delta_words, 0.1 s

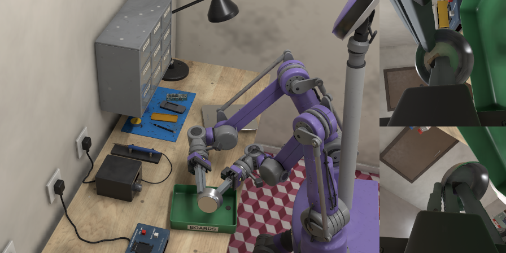R 87 1243 1172, 5 9 -99, 71 70 10, 4. L 120 1265 1155, -65 13 -75, 5 99 13, 0. Camera 1367, 3 64 77, 100 -4 0

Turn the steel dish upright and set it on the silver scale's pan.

R down 2 tipaway 2 ccw 1 close 3 L left 1 near 4 tipaway 1
